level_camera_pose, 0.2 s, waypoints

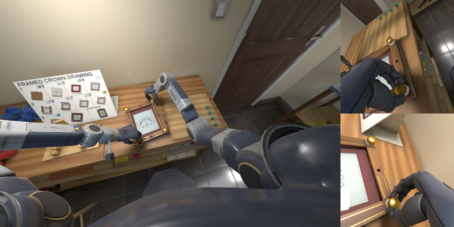R -123 612 504, 0 100 1, -92 0 39, 17, tips 15 30 124, 24 62 126, 6 62 125, -10 40 63, -21 39 57. L -195 613 209, 0 100 1, -86 1 -52, 15, tips 13 -32 125, 25 -63 126, 5 -60 125, -10 -41 61, -22 -40 55. Base. Head -13 57. Camera 1467, 0 84 54, 100 0 0
R469653376500600501408500539017t500500500i500500500m500500500r500500500l500500500 L451653302500600501414501448015t500500500i500500500m500500500r500500500l500500500 B500500500 E500500

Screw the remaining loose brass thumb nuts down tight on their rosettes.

R469653376500600500404500529001t501525492i497485495m499490496r500501497l501501498 L451653302500600501414501448000t504468487i497516494m500512495r500499497l500499498
